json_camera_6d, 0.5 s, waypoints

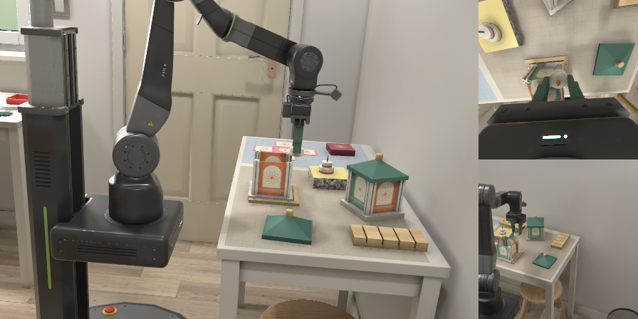R 151 -35 1323, -5 95 30, -8 30 -95, 36. Base. Camera 517, 6 -95 -30
{"arm": {"position": [0.151, -0.035, 1.323], "rotation": [0.995, 0.074, -0.059, -0.079, 0.300, -0.951], "gripper": 0.036}, "base": [0.000, 0.000, 0.000]}

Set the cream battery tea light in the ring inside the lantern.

{"arm": {"position": [0.095, -0.017, 1.376], "rotation": [0.995, 0.079, -0.058, -0.079, 0.304, -0.949], "gripper": 0.031}, "base": [0.000, 0.000, 0.000]}
